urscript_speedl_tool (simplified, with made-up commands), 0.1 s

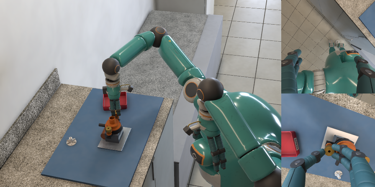R -183 1238 1453, -1 100 -1, 8 -1 -100, 14, tips 0 -15 144, 12 17 146, -12 15 146. L 147 988 952, 0 100 0, -40 0 92, 126, tips 0 75 145, 12 -74 147, -12 -74 147. Base. Camera 2288, -4 62 78, 100 6 0

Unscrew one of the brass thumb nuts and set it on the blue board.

right: speedl(in_tool([-0.007, -0.002, -0.003, 0.02, -0.02, -2.04]), a=5)
right: rq_move(255)
right: set_thumb([0.000, 0.000, 0.000])
right: set_index([0.000, 0.000, 0.000])
right: set_middle([0.000, 0.000, 0.000])
left: speedl(in_tool([0.000, 0.000, 0.000, 0.00, 0.00, 0.00]), a=5)
left: rq_move(0)
left: set_thumb([0.000, 0.000, 0.000])
left: set_index([0.000, 0.000, 0.000])
left: set_middle([0.000, 0.000, 0.000])
set_base([0.000, 0.000, 0.00])
